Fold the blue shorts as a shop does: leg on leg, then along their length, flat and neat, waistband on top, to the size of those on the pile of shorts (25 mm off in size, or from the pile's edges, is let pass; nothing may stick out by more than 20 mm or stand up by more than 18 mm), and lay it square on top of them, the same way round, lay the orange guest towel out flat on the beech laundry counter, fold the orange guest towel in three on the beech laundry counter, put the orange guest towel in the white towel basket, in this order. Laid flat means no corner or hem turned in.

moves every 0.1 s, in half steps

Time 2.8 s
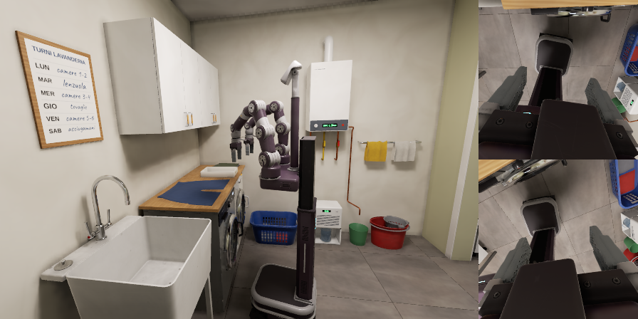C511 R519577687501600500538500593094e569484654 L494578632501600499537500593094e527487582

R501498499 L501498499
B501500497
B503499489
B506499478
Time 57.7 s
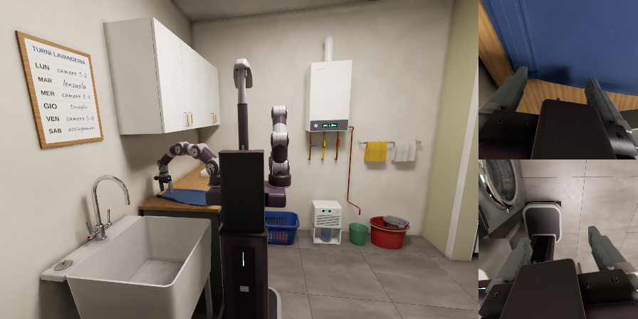C511 R565597625498600503600502500090e558497568 L355639648503600504585500447092e402549610

R556484480497518497504e508498488 L498506496496506504500
R546488482497518497500e505498494 L498504496497506503500
R537490485497518497500 L498502496496506502500
R524494492497512497500
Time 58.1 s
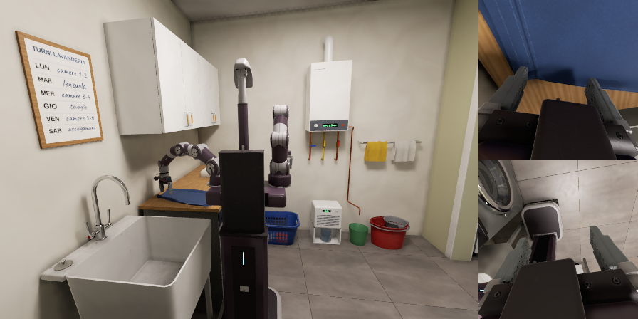C511 R576594621499600501599501486094e560496566 L354641647501600500582500443092e402550611

L501498499499502501500
hold
hold
hold
hold
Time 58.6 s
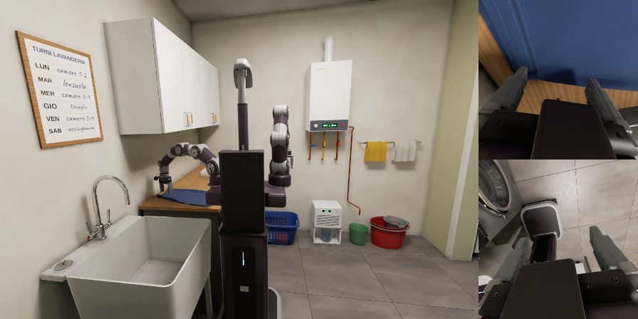C511 R577593621500600500599500483094e560496567 L354641647500600500581500442092e403550611

L500500497
L500504494
L498506493
R503498497 L500508492
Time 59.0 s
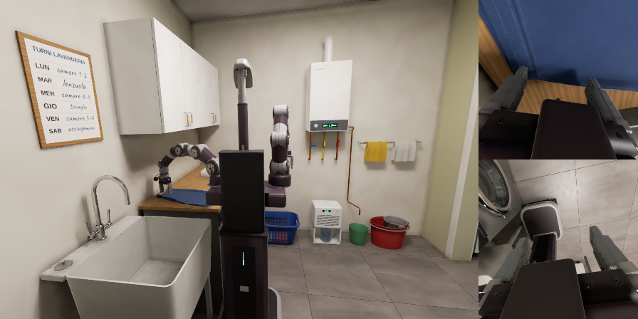C511 R577593621500600500599500484094e560496567 L353642647500600500581500442092e402551611

L500508492
L500508492
L498508493
L498508493
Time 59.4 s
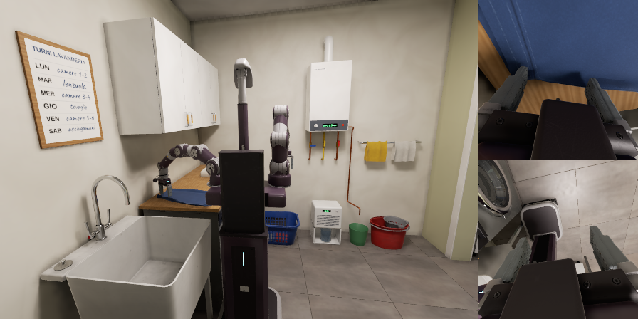C511 R577593621500600500599500484094e560496566 L353645646500600500581500442092e402552610

L498508493
L498508493
L498508493
L498508493
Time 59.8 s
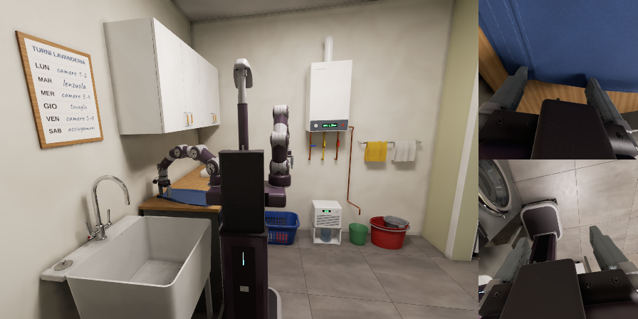C511 R577593621500600500599500484094e560496566 L352647644500600500581500442092e401554610

L498508493
L500508494
L500508494
L500508494
